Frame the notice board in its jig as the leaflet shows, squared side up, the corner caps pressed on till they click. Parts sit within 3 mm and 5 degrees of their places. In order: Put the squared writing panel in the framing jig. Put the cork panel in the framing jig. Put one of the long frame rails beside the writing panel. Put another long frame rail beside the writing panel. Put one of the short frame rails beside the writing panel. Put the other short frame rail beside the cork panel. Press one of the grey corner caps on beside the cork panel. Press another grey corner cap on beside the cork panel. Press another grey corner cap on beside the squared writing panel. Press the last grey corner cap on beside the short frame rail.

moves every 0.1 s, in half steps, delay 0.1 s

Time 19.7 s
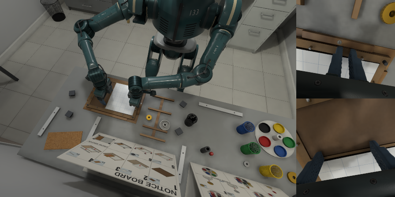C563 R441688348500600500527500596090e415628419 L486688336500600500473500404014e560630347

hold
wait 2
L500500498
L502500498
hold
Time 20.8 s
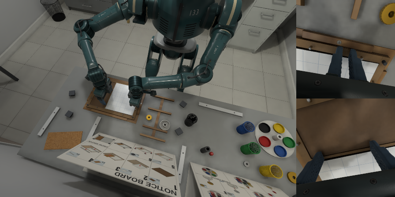C563 R441687348500600500527500596090e415627419 L486687336500600500473500404014e560630347

R521496494 L479496506
R525500493 L477500506
R523502494 L479504506
R515506495 L486508502
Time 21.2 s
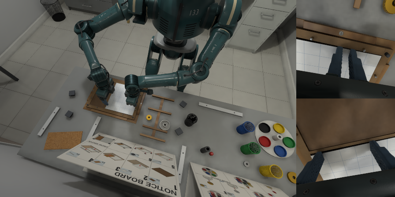C563 R445686347500600500527500596090e415628417 L482686337500600500473500404014e556629349

R506508497 L496510501
R500510500 L500508500
R500508500 L500506498500502500500
R498506498500502500500 L499506496
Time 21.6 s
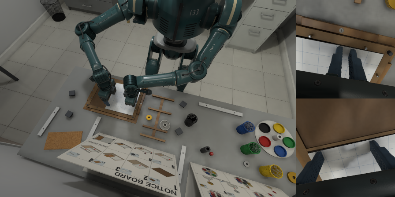C563 R446687347500600500527500596090e416629416 L480688337500600500473500404014e554629350

R497506496 L497506492500502500500
R497504494500502500500 L497504492
R497498496 L499498496
R500492498 L500492498
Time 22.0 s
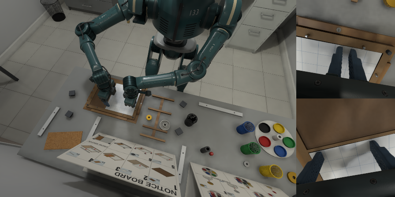C563 R446688346500600500528500596090e416629415 L480688336500600500472500404014e553629351

R500488500 L500488498
R500492500 L500492500
hold
hold
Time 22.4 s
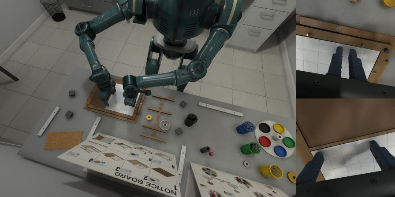C563 R446686346500600500528500596090e416628415 L480686336500600500472500404014e553628350

R500490500 L502476500500502500500
R500480500500500500520 L508452501500504498500
R500476500 L535446504499510494500
R500478500 L566452506499516492500
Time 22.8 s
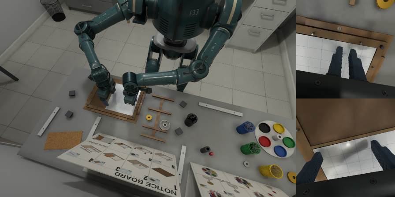C563 R446683346500600500528500596099e416628415 L482680336501600499469500405014e554626349

R500486498 L592468506496520491500
L605486507496522489500
L609498507496522489500
L612500502496522489500
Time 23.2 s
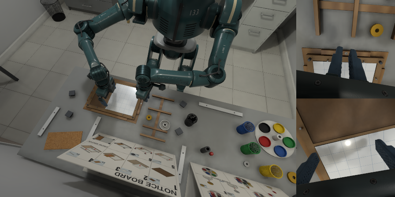C563 R446681346500600500528500596110e416627415 L502674338508600495455499411014e570624341

L611500498496522489500
L611500494496522489500
L608498491496520491500e594482489
L610496488494520491500e596466493
